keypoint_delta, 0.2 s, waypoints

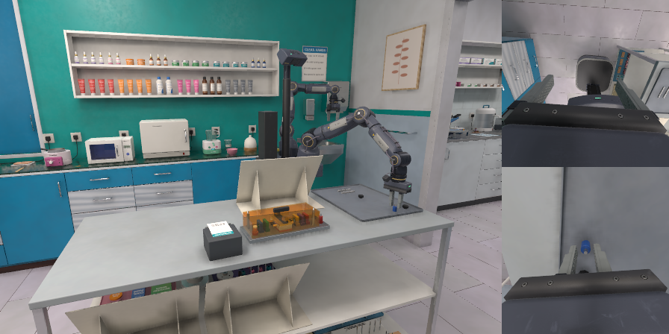R 692 499 1263, 0 100 -1, -54 1 84, 28. L 624 152 2148, 0 100 0, 27 0 -96, 110. Base. Camera 537, 0 23 97, 100 1 0

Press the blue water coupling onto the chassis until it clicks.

R500514500501500500501501500 L500500500500500500500500500 B500500500
